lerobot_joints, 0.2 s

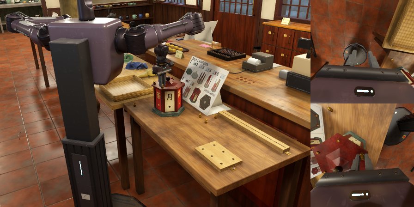R joints 104 49 -119 109 -69 3 -91, 446 -224 211, 0 0 -100, -86 51 0, 14. L joints 123 72 -124 114 -84 9 1, 413 349 295, 0 -1 -100, 78 -63 0, 36. Torso joints 833. Base. Camera -1116 -697 826, 86 29 -41, 30 -95 -4
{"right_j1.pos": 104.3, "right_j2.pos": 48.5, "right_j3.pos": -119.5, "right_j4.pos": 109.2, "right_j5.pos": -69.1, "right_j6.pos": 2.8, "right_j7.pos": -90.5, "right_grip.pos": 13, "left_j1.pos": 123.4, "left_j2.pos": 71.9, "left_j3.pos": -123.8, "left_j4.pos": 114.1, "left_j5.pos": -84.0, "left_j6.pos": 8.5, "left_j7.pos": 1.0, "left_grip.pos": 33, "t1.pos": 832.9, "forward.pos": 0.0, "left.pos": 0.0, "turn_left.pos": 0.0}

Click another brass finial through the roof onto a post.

{"right_j1.pos": 104.2, "right_j2.pos": 48.6, "right_j3.pos": -119.5, "right_j4.pos": 109.3, "right_j5.pos": -69.0, "right_j6.pos": 2.7, "right_j7.pos": -90.5, "right_grip.pos": 6, "left_j1.pos": 123.4, "left_j2.pos": 71.9, "left_j3.pos": -123.8, "left_j4.pos": 114.2, "left_j5.pos": -84.0, "left_j6.pos": 8.5, "left_j7.pos": 1.0, "left_grip.pos": 33, "t1.pos": 833.0, "forward.pos": 0.0, "left.pos": -0.1, "turn_left.pos": 0.0}
